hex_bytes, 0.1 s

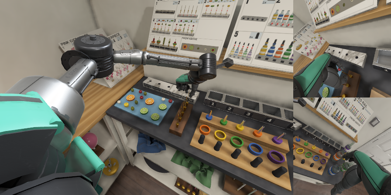R 383 232 88, 0 100 0, 65 0 76, 96, tips 15 -12 123, 21 106 124, 4 106 125, -13 107 122, -28 104 102. L 163 395 465, 7 100 3, 31 0 -95, 8, tips 15 -30 124, 15 -63 125, 6 -43 75, -10 -40 66, -21 -39 60. Base. Head 41 35. Camera 514, -6 66 75, 100 9 0

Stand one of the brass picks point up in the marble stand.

8008008008008008000008008008008008008008008008008008008008008008007FC7FB8C7800800800EB7800800800800800800800800800800800800800800800800800800800800
